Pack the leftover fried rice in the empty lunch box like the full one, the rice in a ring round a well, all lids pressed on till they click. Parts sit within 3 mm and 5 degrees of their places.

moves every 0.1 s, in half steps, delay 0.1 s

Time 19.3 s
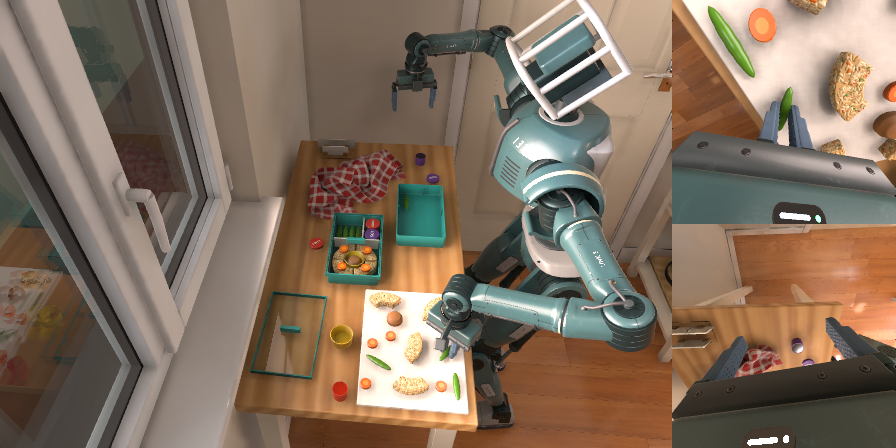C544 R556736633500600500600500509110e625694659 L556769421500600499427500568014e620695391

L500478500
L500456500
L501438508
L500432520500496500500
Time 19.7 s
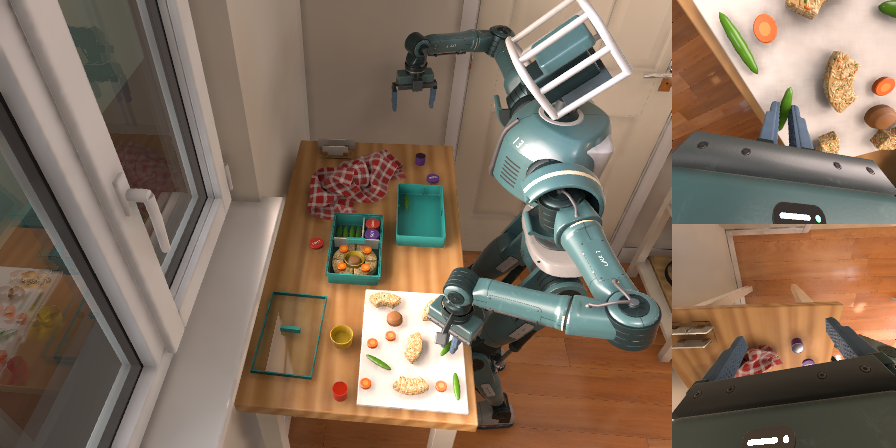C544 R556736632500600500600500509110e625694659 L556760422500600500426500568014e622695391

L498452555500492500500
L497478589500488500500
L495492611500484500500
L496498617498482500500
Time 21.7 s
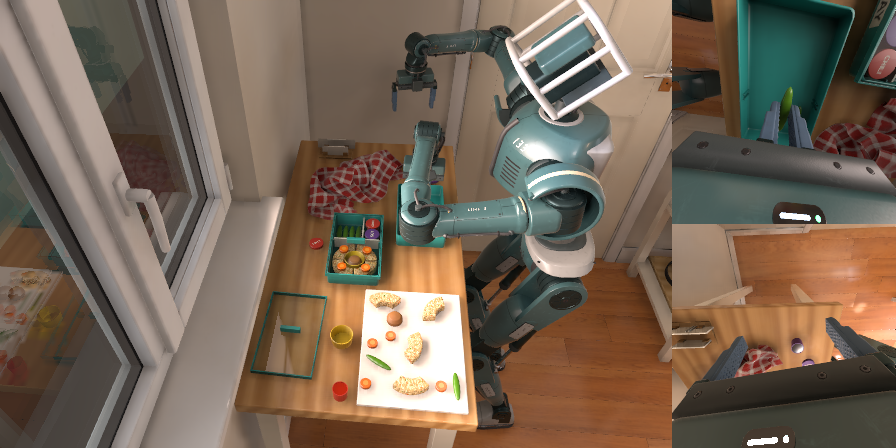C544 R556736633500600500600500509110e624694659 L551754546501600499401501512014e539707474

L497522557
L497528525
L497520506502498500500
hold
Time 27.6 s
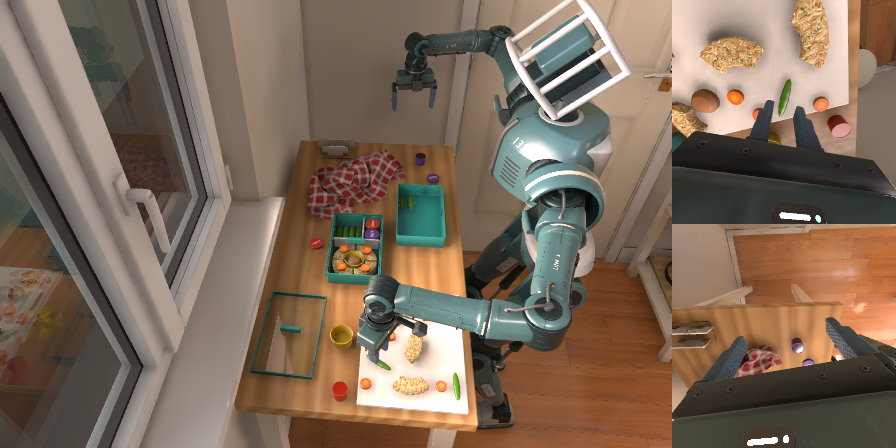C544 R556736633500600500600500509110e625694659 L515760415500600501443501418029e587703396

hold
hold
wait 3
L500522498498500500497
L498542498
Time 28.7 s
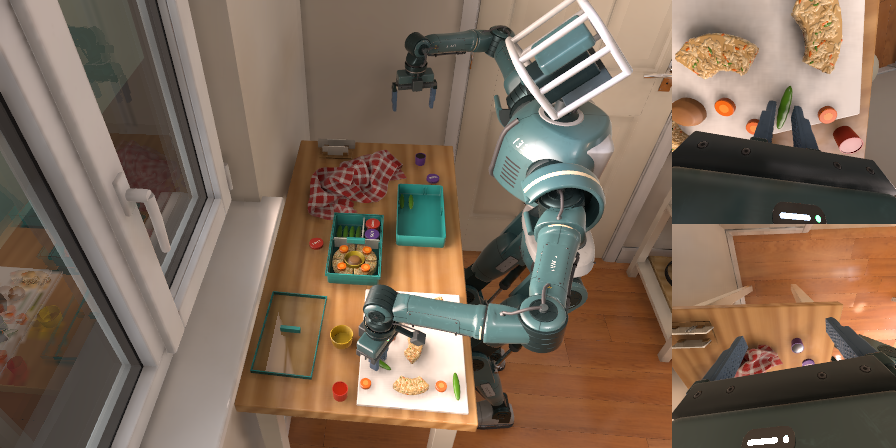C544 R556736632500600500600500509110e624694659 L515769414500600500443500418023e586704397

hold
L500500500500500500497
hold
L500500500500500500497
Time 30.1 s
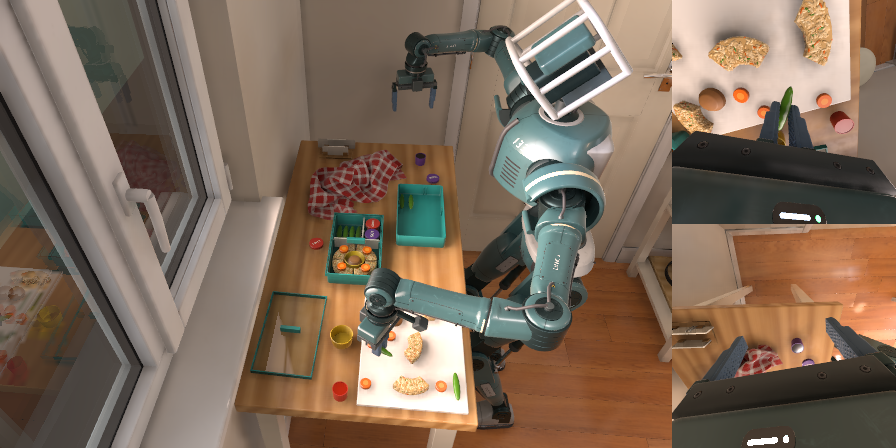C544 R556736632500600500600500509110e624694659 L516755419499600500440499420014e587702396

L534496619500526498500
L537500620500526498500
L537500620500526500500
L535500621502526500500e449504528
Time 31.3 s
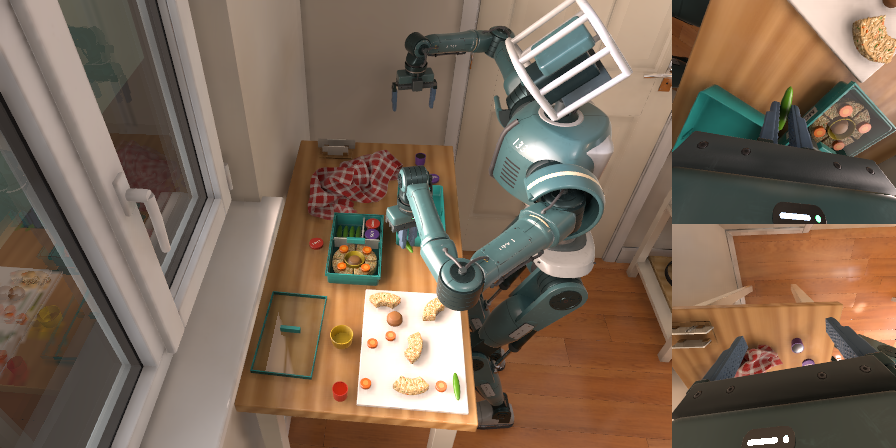C544 R556736633500600500600500509110e624694659 L538754497499600499406499466014e552707425

L535500623500528500500
L535500623502526500500
L535500623502526500500
L537500622500526500500
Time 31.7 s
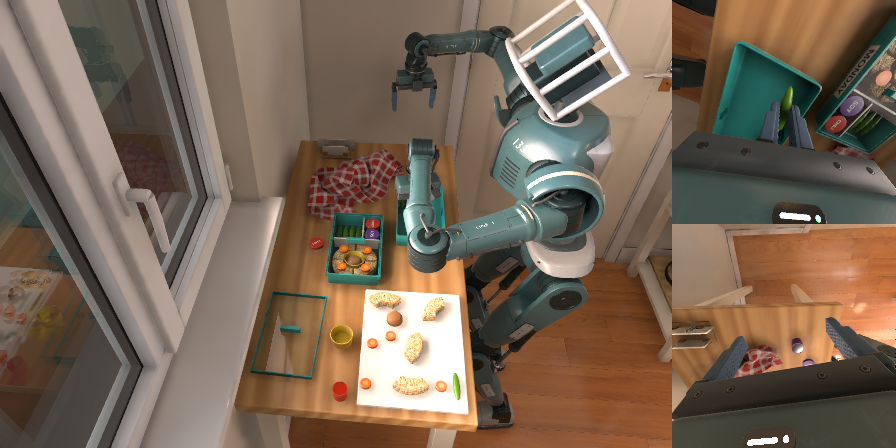C544 R556736632500600500600500509110e624694659 L547754528500600500401500489014e540707459

L534504615500526500500
L530510603502524500500
L518520566502514500500
L507528527502506500500
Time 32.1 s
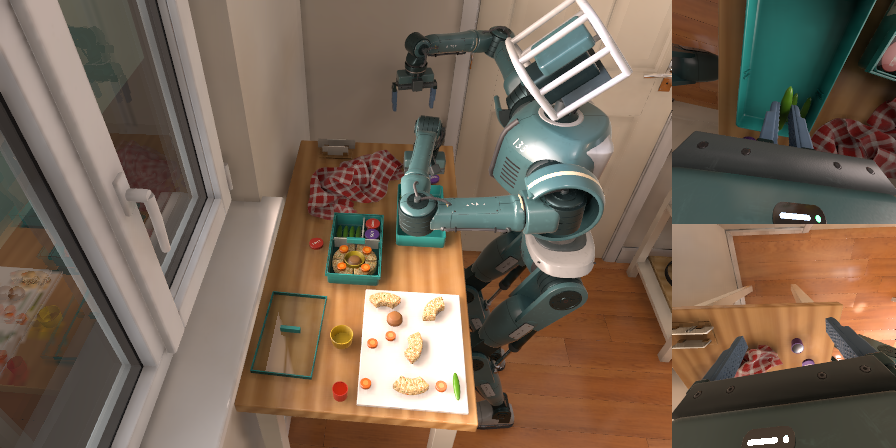C544 R556736633500600500600500509110e624694659 L554755552500600499400500507014e540708481

L501520506
hold
hold
hold
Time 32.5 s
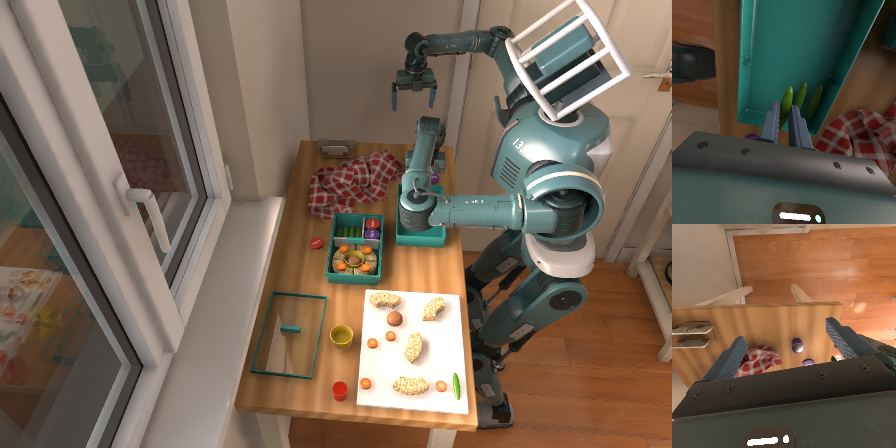C544 R556736632500600500600500509110e624695659 L554759554500600500400500508014e540709482

hold
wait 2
L500514500
L500528500
L500538500
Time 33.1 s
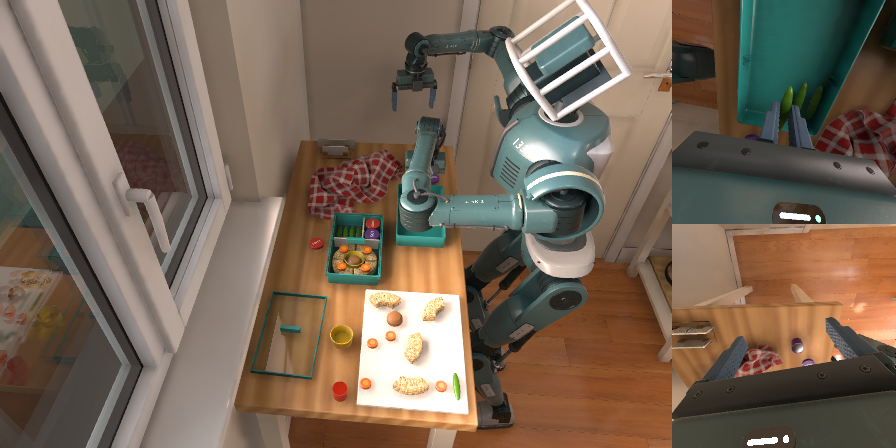C544 R556736633500600500600500509110e624695659 L554760554500600500400500508014e540710481

L500540502502500498500
L500536500
L500530500
L498520500
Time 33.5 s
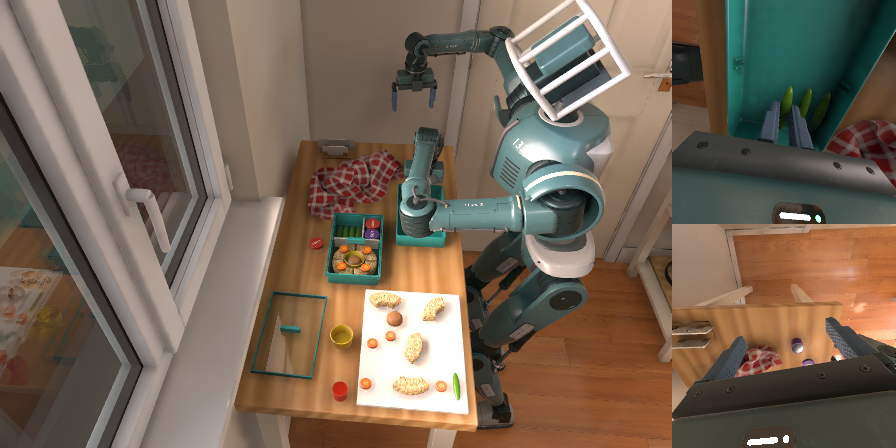C544 R556736633500600500600500509110e624695659 L554769554501600501400501508014e541715481

L494510501
L492502503
L492500503
L492500501
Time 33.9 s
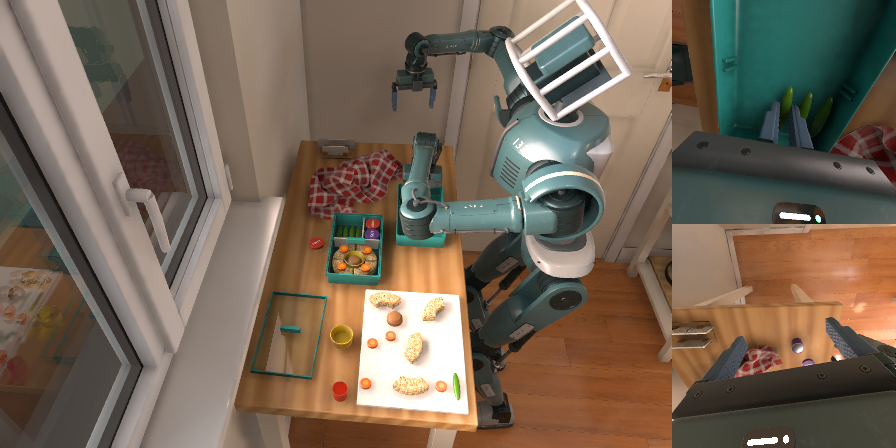C544 R556736632500600500600500509110e624695659 L553771554501600500400501508014e541715481

L492500501
hold
hold
hold
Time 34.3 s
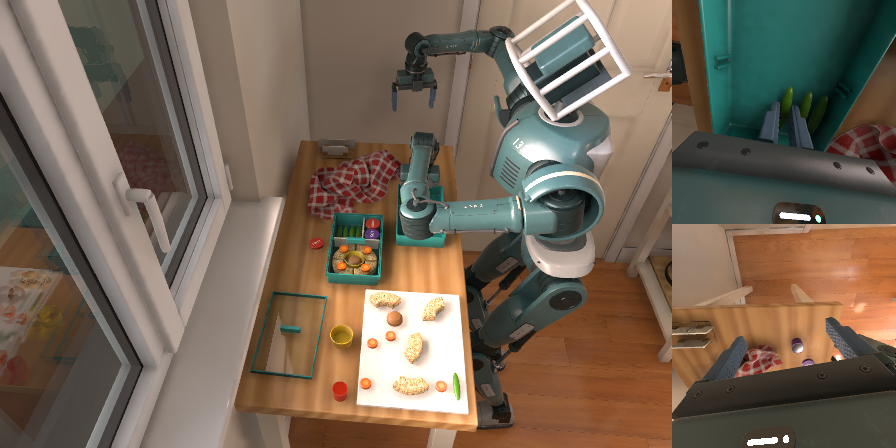C544 R556736633500600500600500509110e624695659 L551771554501600501400501508014e541715481

L500500500500500500505
hold
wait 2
L500498500
L502492500
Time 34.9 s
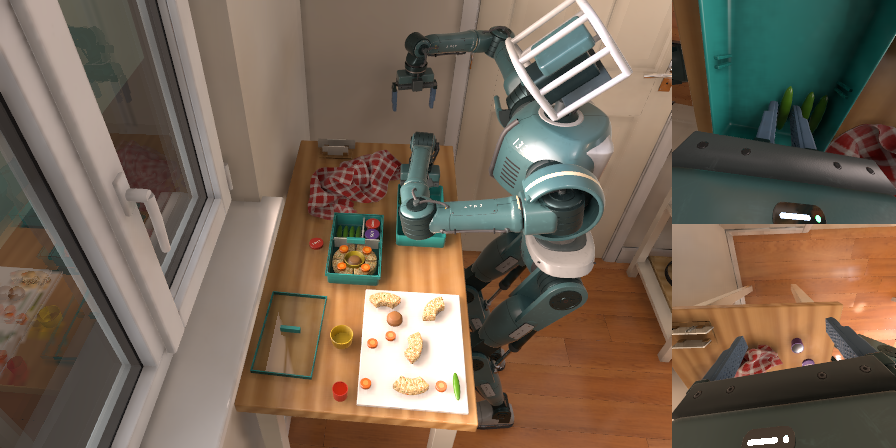C544 R556736633500600500600500509110e624695659 L551771554501600501400501508019e541715481

L502478500
L502460500
L501442494
L500432484
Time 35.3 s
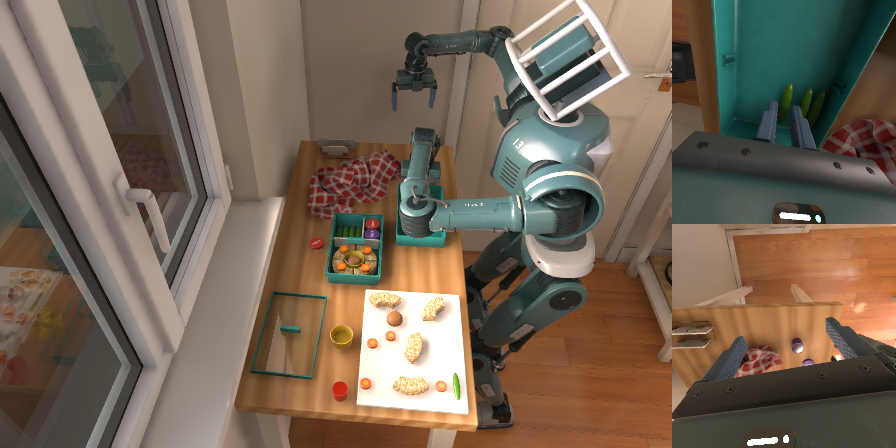C544 R556736633500600500600500509110e624695659 L552766554501600501400501508019e541713481

L501444456498500500510
L502470417
L503490387500498500500
L501498375
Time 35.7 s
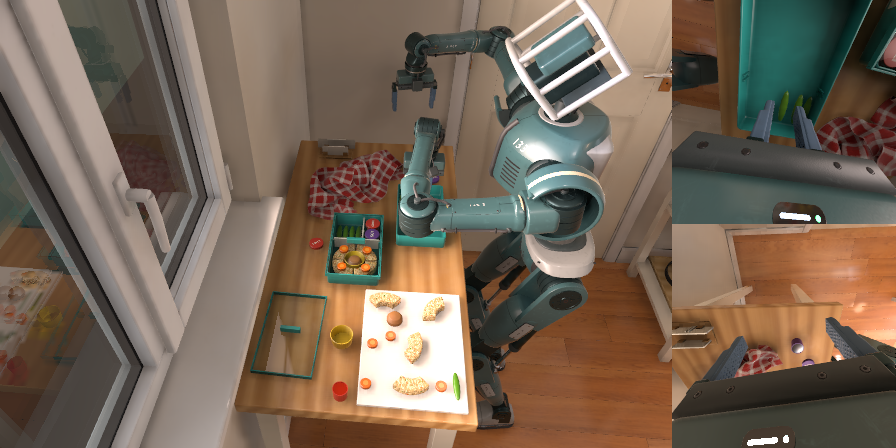C544 R556736633500600500600500509110e624695659 L552755544500600500400500508029e539707471

L503502375
L505502373
L505502373
L505502371498498498500
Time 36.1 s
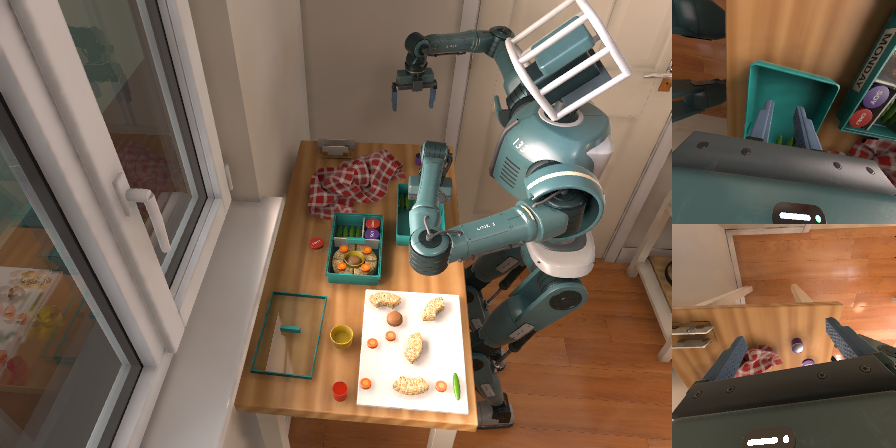C544 R556736633500600500600500509110e624695659 L553754513500600501400500507029e546707436

L503502373
L503502373
L505502373
L505502373500498498500e629476398
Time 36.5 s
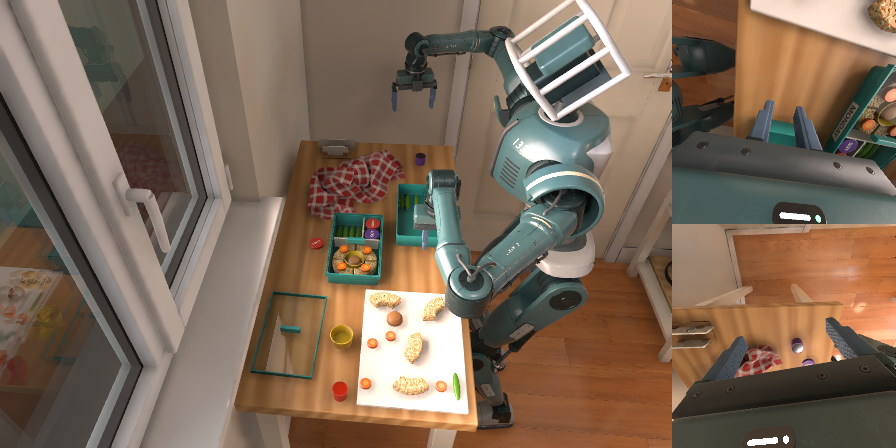C544 R556736633500600500600500509110e624695659 L554754488500600501400500506029e560707415

L505502373
L503500373
L503500375
L503502375
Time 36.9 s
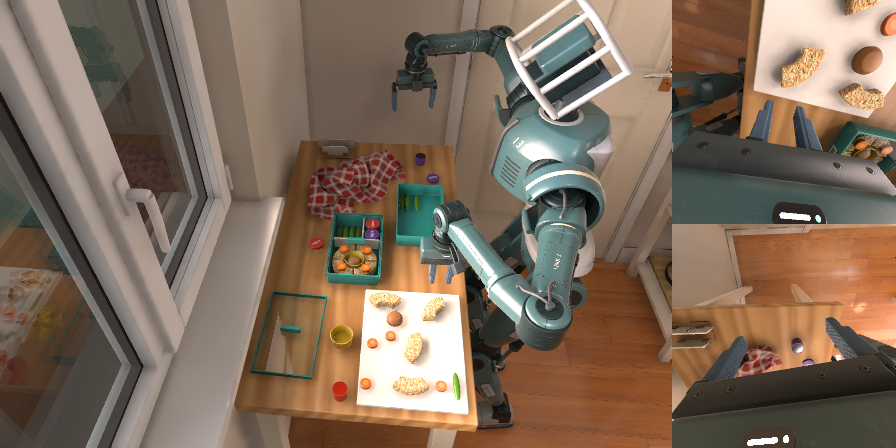C544 R556736632500600500600500509110e625694659 L555755456500600501400500506029e599700393

L503502377500498500500
L503500375
L503500375e587488502
L503500373500500498500
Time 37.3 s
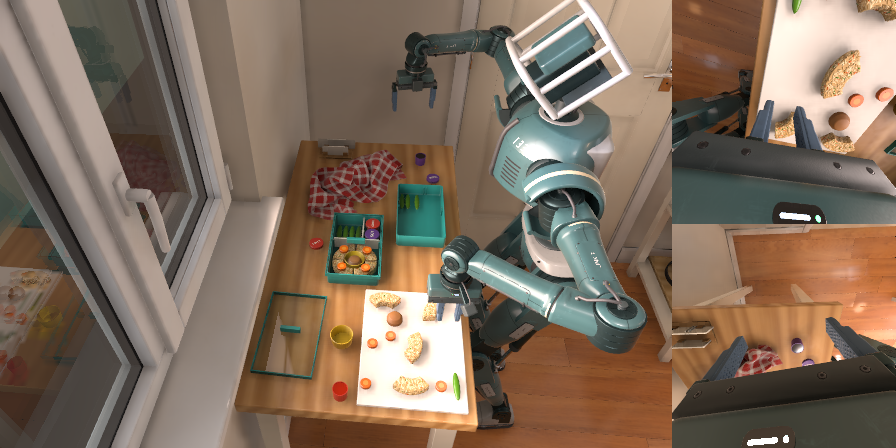C544 R556736633500600500600500509110e625694659 L556755428500600501400500504029e622695391

L504502381
L503508389
L502518417498500500500
L499528458
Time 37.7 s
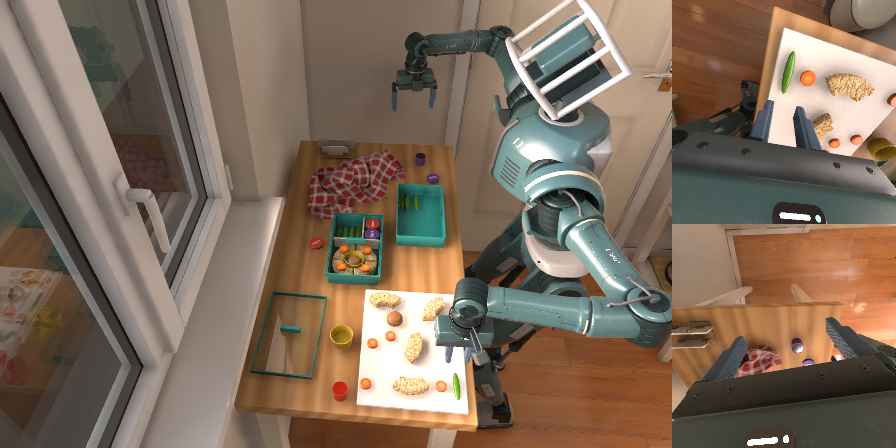C544 R556736633500600500600500509110e625694659 L558756403500600501400500504029e630693392

L498526486
hold
hold
hold
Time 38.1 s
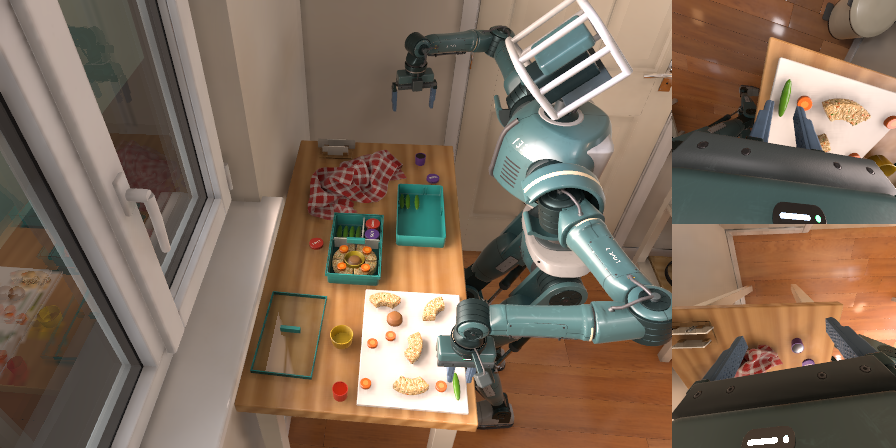C544 R556736633500600500600500509110e625694659 L558760399500600500400500504029e630693392

hold
hold
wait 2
L500522500500498500497e496510498
L500542500
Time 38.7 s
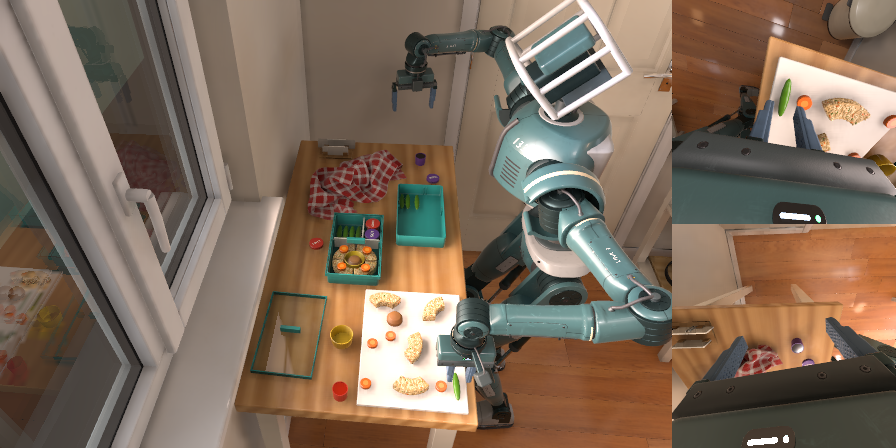C544 R556736633500600500600500509110e624694659 L558762399500600500400500503026e630694392

L500542500500500502497
L500534500
L500518500500500500497
hold
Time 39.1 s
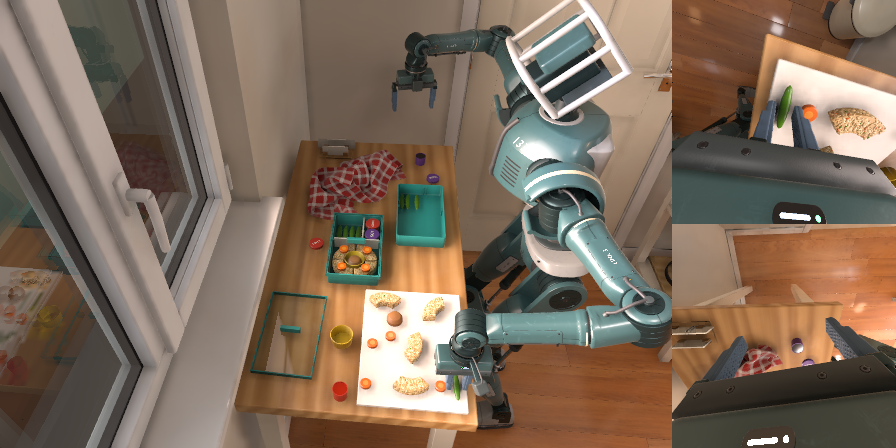C544 R556736633500600500600500509110e625694659 L557769399500600500400500503020e628694392

L500500502500500500497
hold
L500500500500500500497
hold
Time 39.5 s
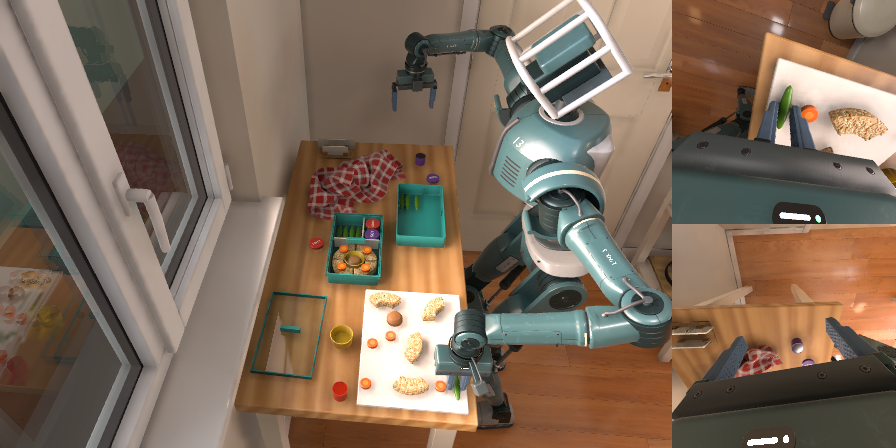C544 R556736633500600500600500509110e625694659 L557769399500600500400500503015e628694392

L500500500500500500497
hold
hold
L500496500
L502476500
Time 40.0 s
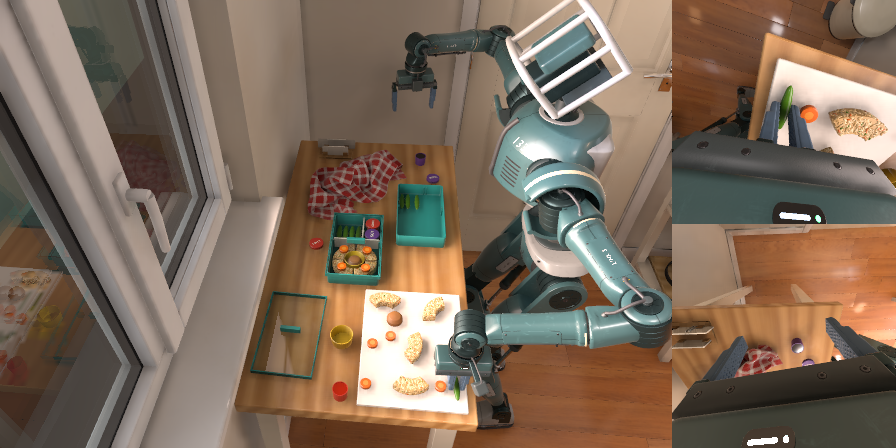C544 R556736633500600500600500509110e625694659 L557768399500600500400500503014e628694392

L500454500
L499436508
L501432526
L502454564498500500500
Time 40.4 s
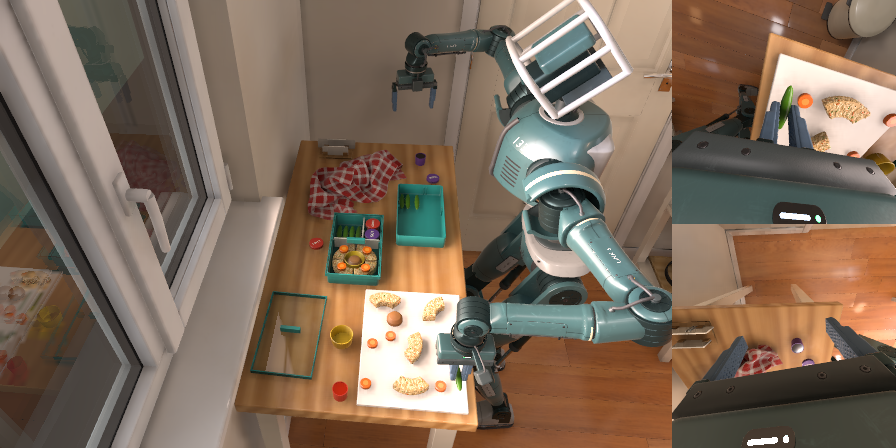C544 R556736632500600500600500509110e625694659 L558756402500600500400500503014e631693392

L502480600
L502494617e463514492
L503500625500502500500
L501500627
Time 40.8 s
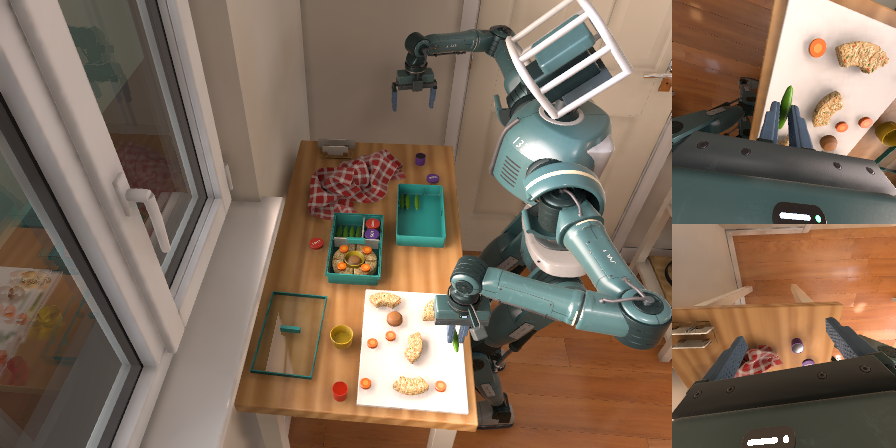C544 R556736632500600500600500509110e625694659 L558753427499600499400499504014e622695391

L503500625
L503500625
L503500625
L501500627500502500500
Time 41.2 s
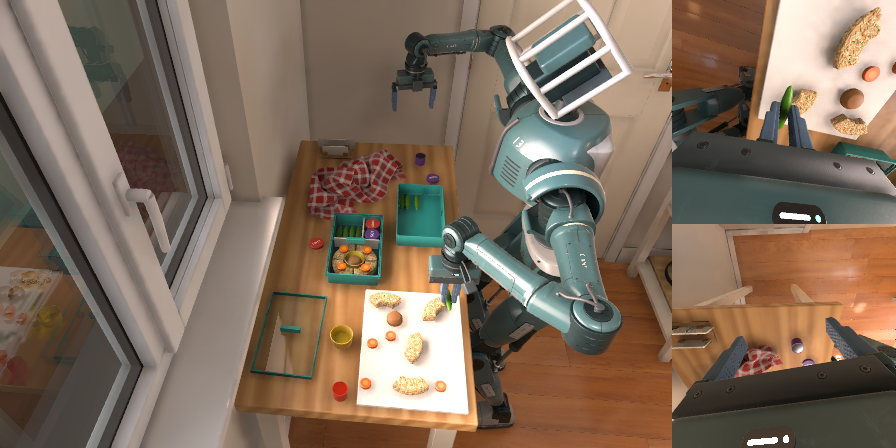C544 R556736632500600500600500509110e625694659 L558753451500600499400500504014e606698391

L501500625
L501500627e351522580
L501500627502500502500
L501500629
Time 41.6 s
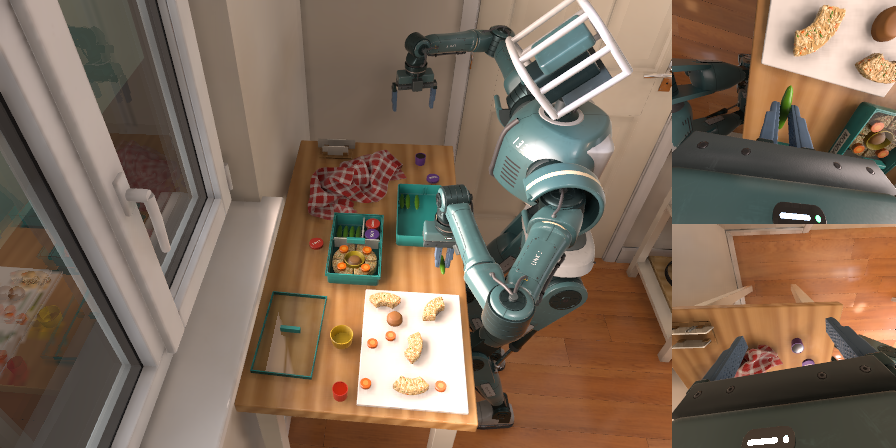C544 R556736632500600500600500509110e624694659 L558753483500600499400500506014e565705410

L501500629
L501498627500502500500
L503498625
L503500629e446500635
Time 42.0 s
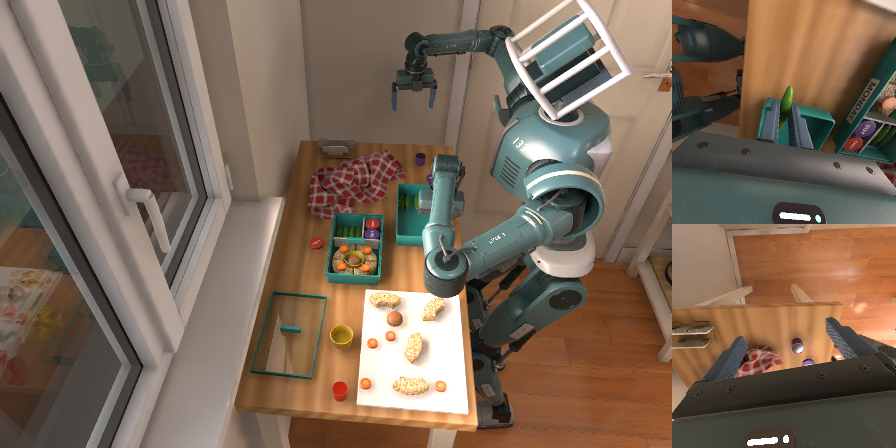C544 R556736632500600500600500509110e624694659 L558753511500600499400500506014e545708440

L501500627502502502500e464496633
L501500629e478496632
L503502627e488496622
L502506615502502500500
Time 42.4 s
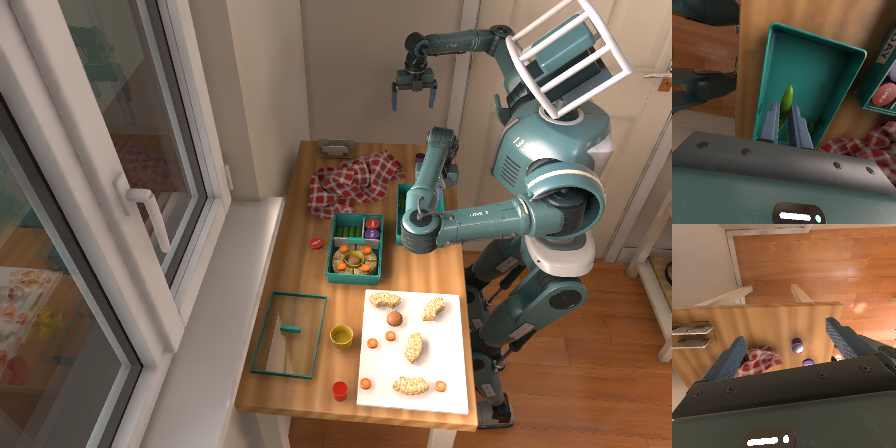C544 R556736633500600500600500509110e625694659 L559754539500600499400500507014e539707469

L502512597
L499522561
L499532524
L498522504
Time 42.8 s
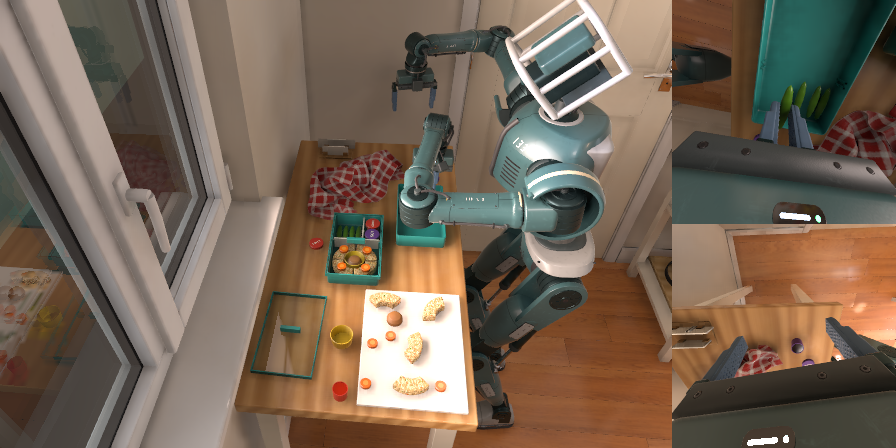C544 R556736633500600500600500509110e624694659 L559758553500600499400500508014e541708482

L498508500
hold
hold
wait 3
L500512500
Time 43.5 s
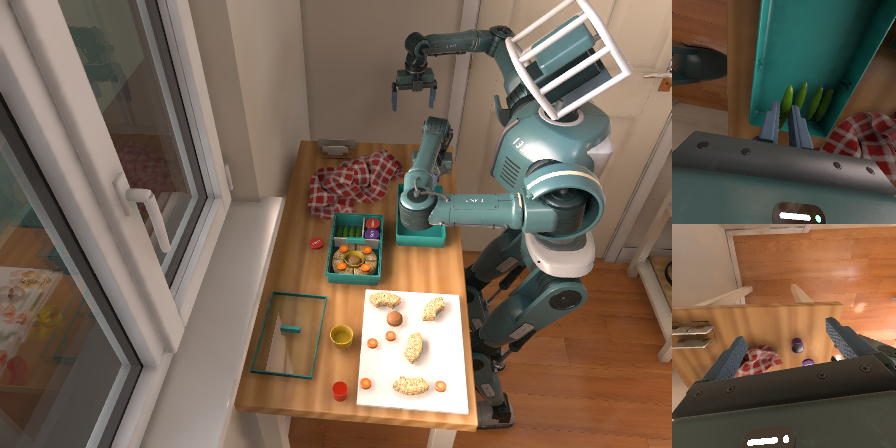C544 R556736632500600500600500509110e624694659 L558759553500600500400500508014e541709482

L502526502502500498500
L500536502
L500540500
L500536500
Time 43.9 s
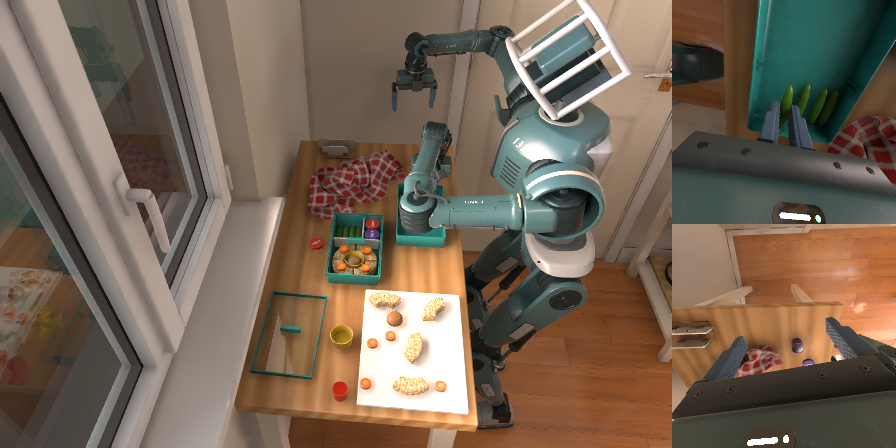C544 R556736633500600500600500509110e625694659 L559764554501600501400501508014e541712482

L500528500
L498518500
L494510501
L492504501
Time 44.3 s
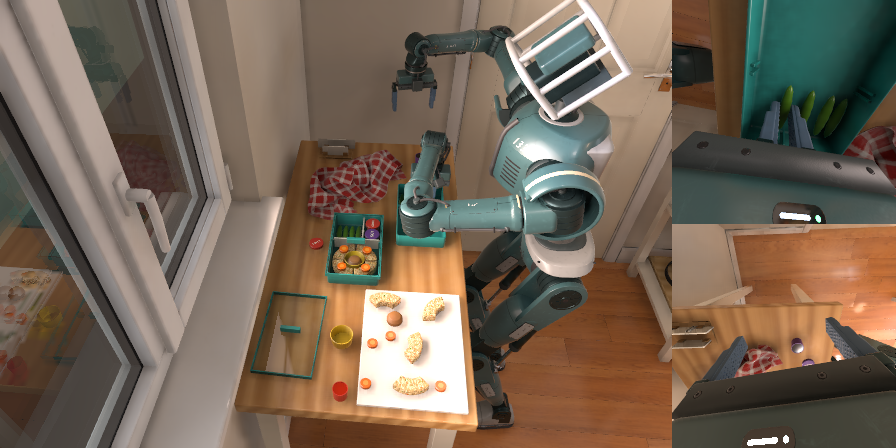C544 R556736633500600500600500509110e625694659 L558771553501600500400501508014e541715481

L492500501
L492500503
L492500503
hold
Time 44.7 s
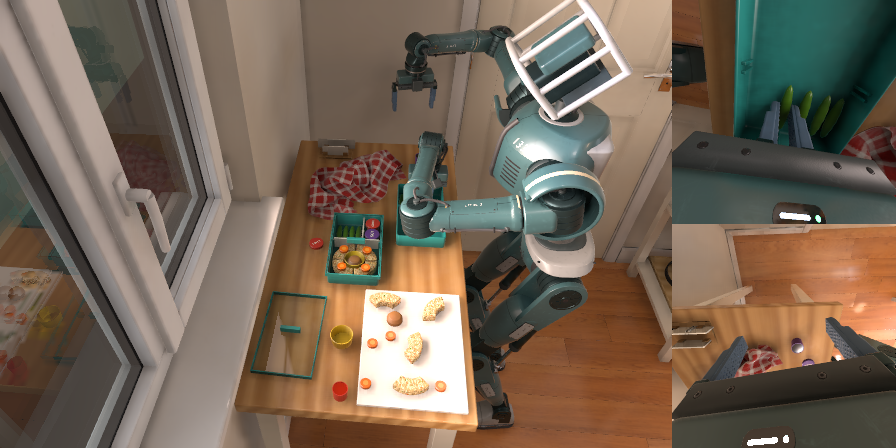C544 R556736632500600500600500509110e624694659 L557771554501600500400501508014e541715481

L498500500
hold
hold
L500500500500500500505
hold
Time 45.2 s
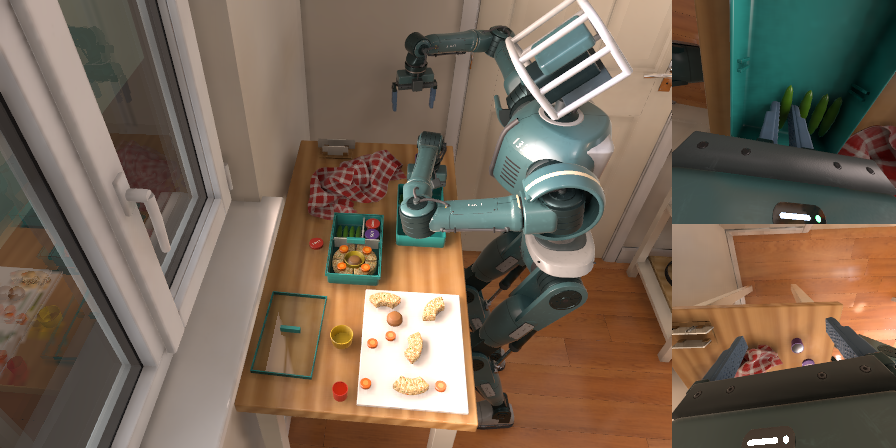C544 R556736633500600500600500509110e624694659 L556771554501600501400501508014e541715481

hold
hold
L500498500
L502492500
L502484498
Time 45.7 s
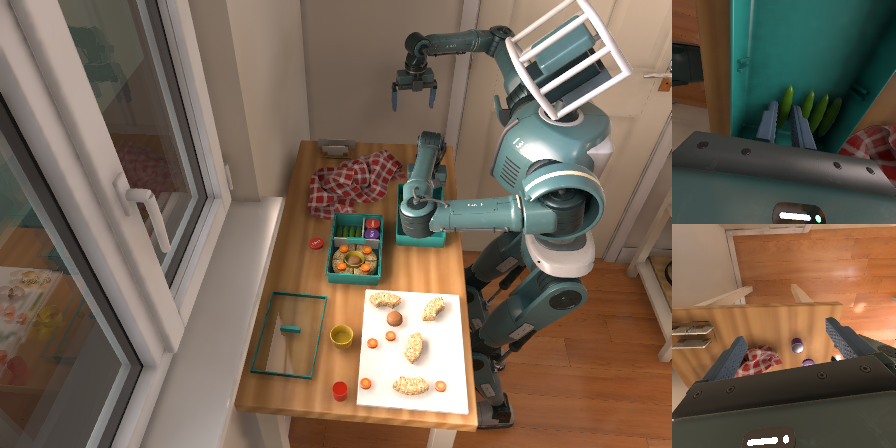C544 R556736633500600500600500509110e624694659 L556770554501600500400501508019e541714481

L502476500
L506478499500500500481
L516488498
L522500497
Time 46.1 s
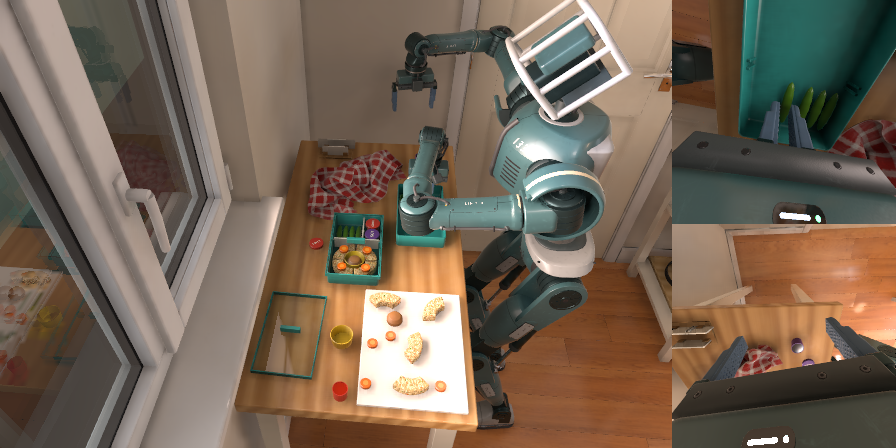C544 R556736633500600500600500509110e624694659 L557766554501600501400501508009e541713481

L524510497
L520518498
L508522499
L496520500
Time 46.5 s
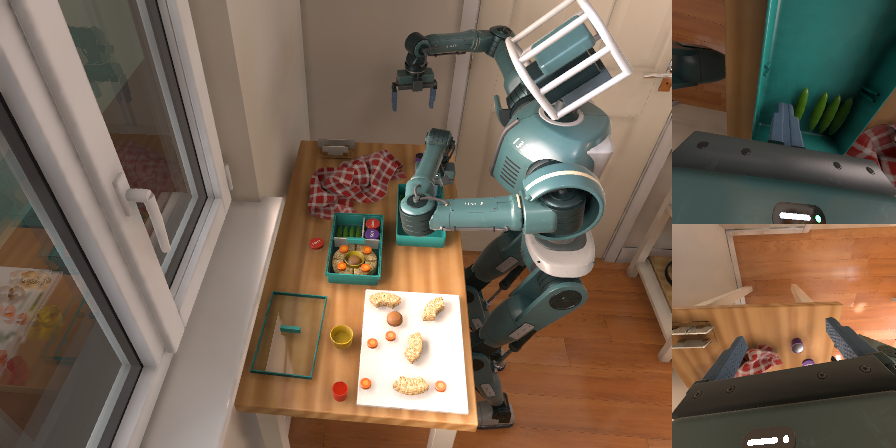C544 R556736633500600500600500509110e624694659 L562769553501600501400501508000e541714482

L484512502
L482504502
L486500502
L490498501
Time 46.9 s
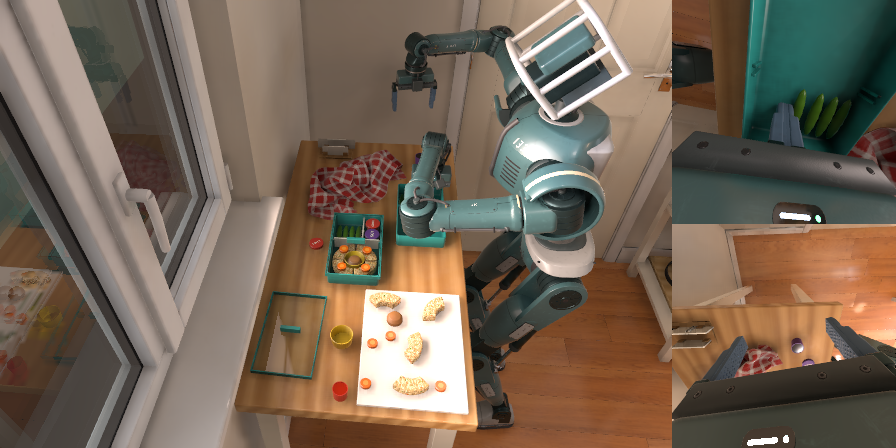C544 R556736633500600500600500509110e624694659 L559771553501600500400501508000e541715482

hold
hold
hold
L504494500
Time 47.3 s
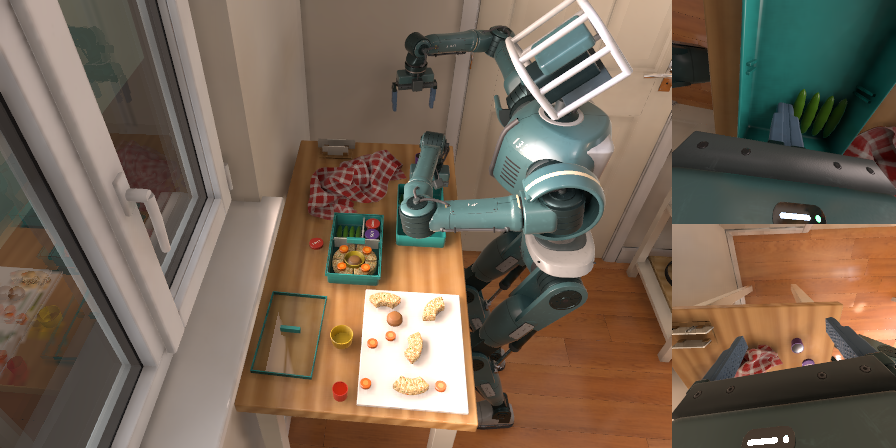C544 R556736633500600500600500509110e624694659 L558771554501600501400501508000e541715481

L506484499
L504468500
L500452498
L493440495
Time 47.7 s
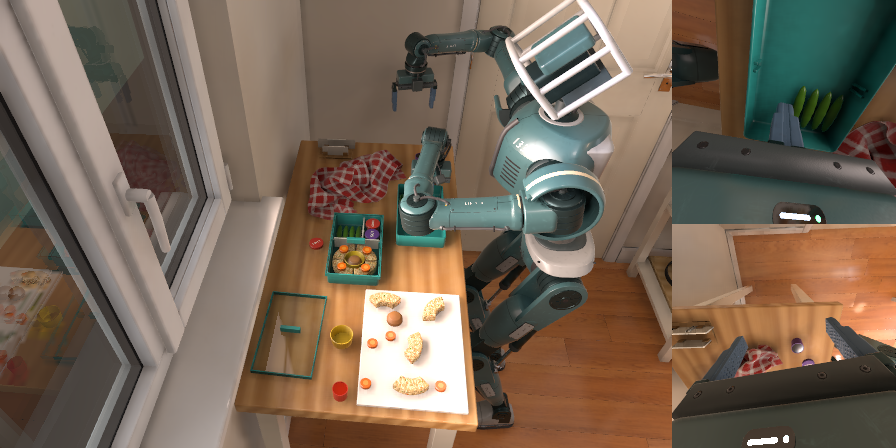C544 R556736633500600500600500509110e624694659 L559766553501600501400501508000e541713482

L481436490500498500540
L449456474500494500540
L415480460500488500540
L397494450500486498540
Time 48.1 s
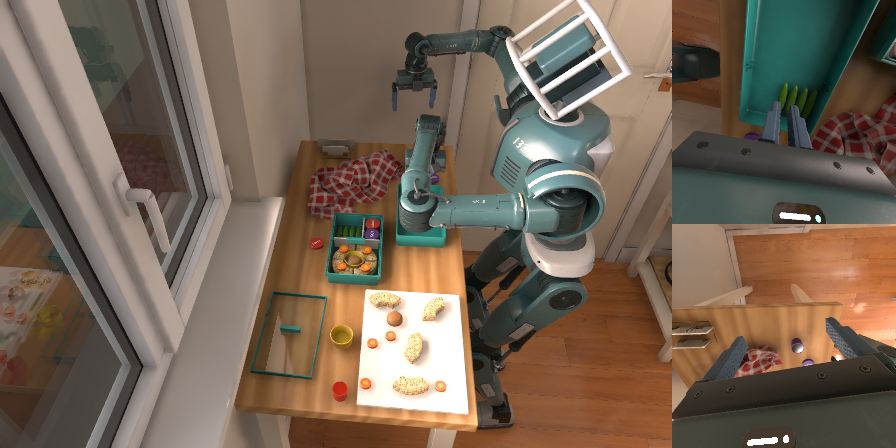C544 R556736633500600500600500509110e625694659 L548754548500600501400500503021e539706474

L393500448500486498534
L393500448500486500500
L393500448500486502500
L391500447500486502500
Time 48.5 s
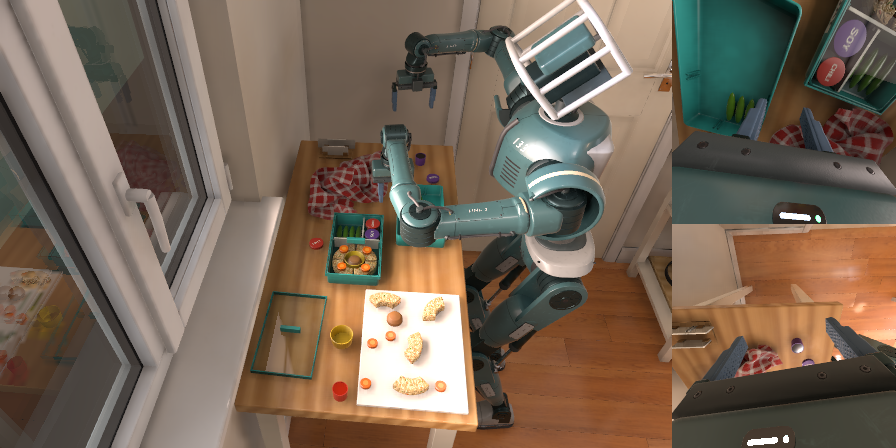C544 R556736633500600500600500509110e625694659 L527754537501600501400501493052e539705466

L389500449498486500500
L389500449500484500500
L393500450500486500500
L393498448500486502500
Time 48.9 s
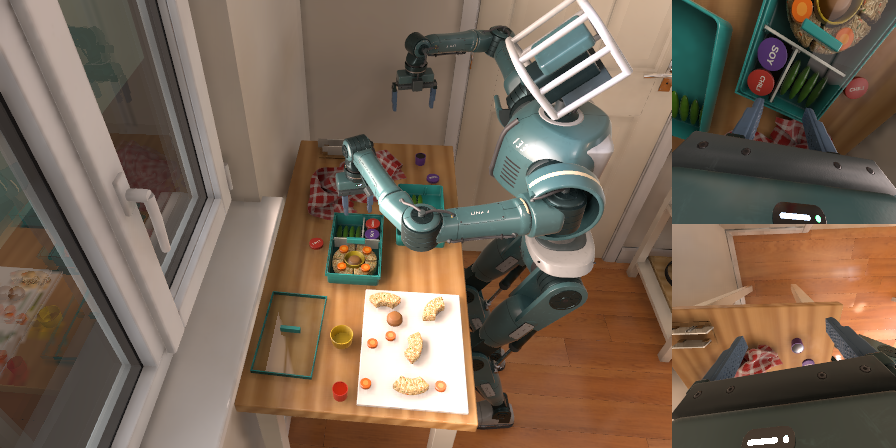C544 R556736633500600500600500509110e625694659 L503755525501600501402502482055e539704461

L391500451500486502500
L402506455500486500500
L419514463500490500500
L451524480500494502500
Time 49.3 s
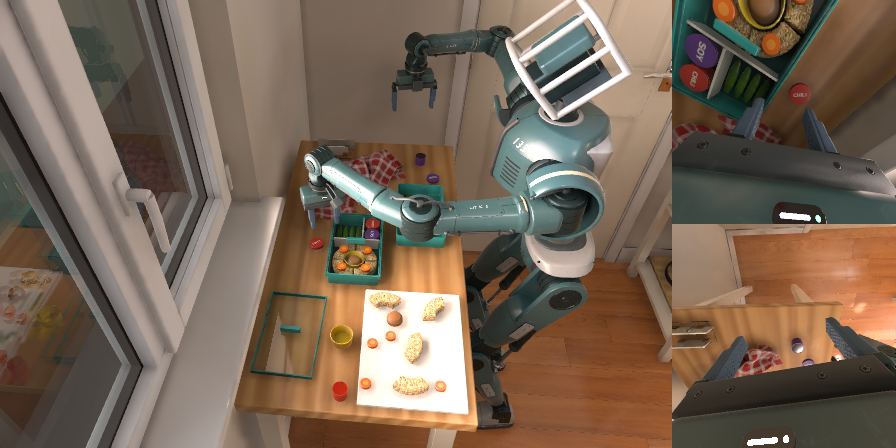C544 R556736633500600500600500509110e625694659 L481755514502600501404502472055e539702467

L479530494
L496522500
hold
hold
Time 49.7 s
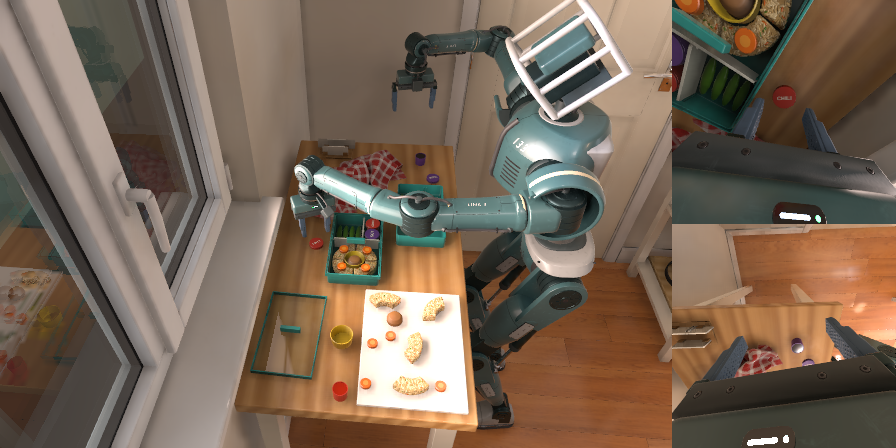C544 R556736633500600500600500509110e624694659 L476760512501600501405501470055e539704472

L500500502
hold
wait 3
L498516500498500500496
L498534502
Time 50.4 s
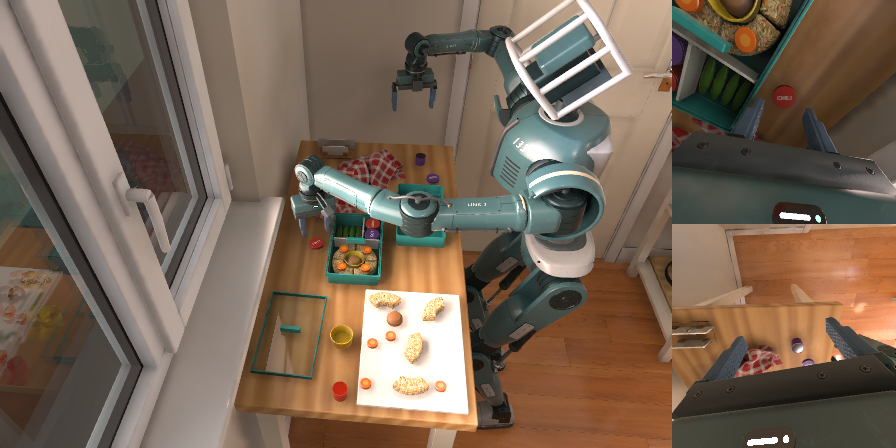C544 R556736632500600500600500509110e624694659 L476762512500600501404501470052e539705472

L498546502498498502497
L498548500
L500540500500500500500
L500528500
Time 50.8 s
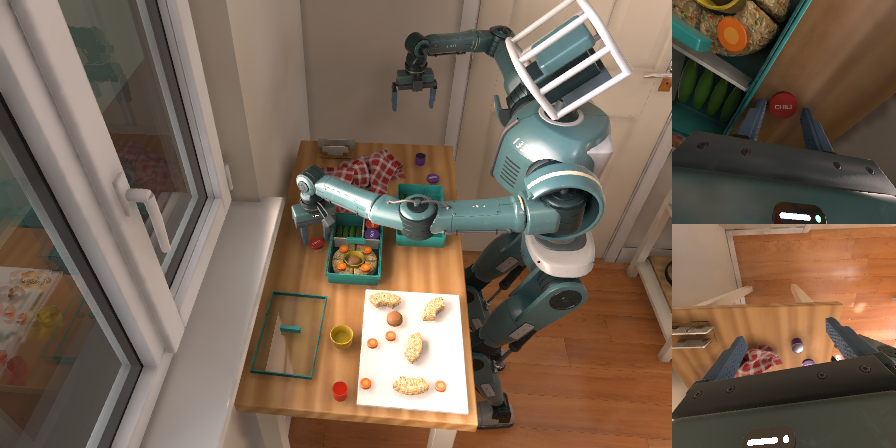C544 R556736632500600500600500509110e624694659 L476771512500600500405500470049e540709474

L500512502
L500504500500500500496
hold
L500500498500500500496
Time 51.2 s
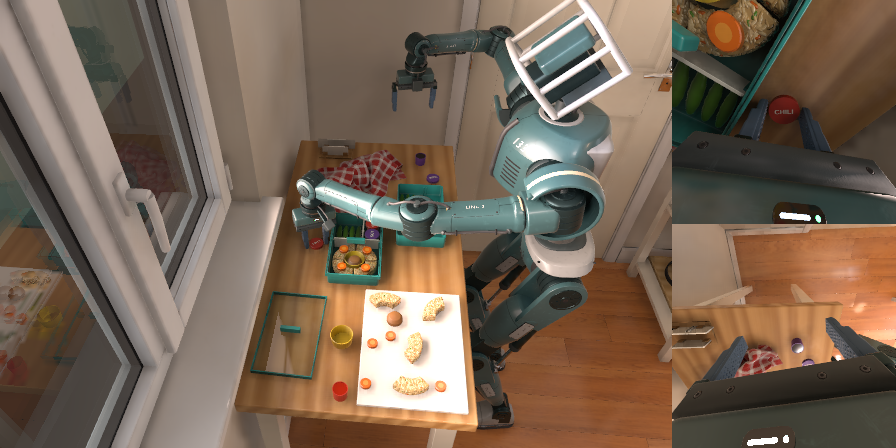C544 R556736633500600500600500509110e625694659 L476773512500600500405500470045e540710475

hold
L500500500500500500496
hold
L500496500500500500496
L500476500500500500505
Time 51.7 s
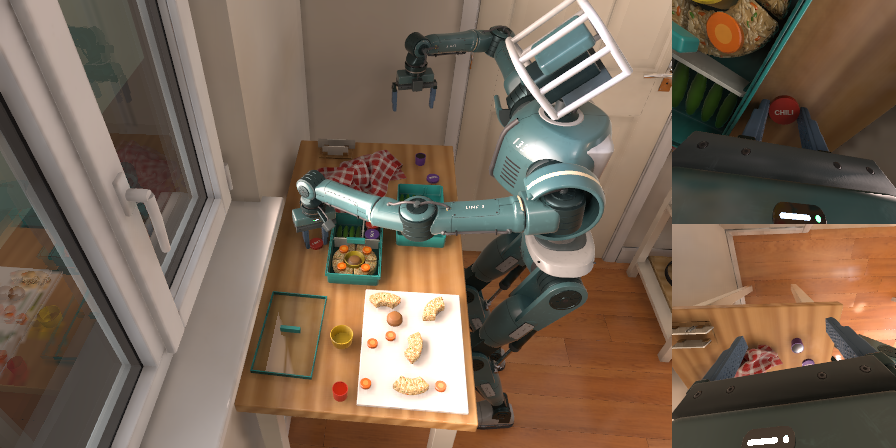C544 R556736633500600500600500509110e624694659 L476773512500600500405500470040e540710474

L500450498
L501428494
L504420483500502500500
L508440447500508500500
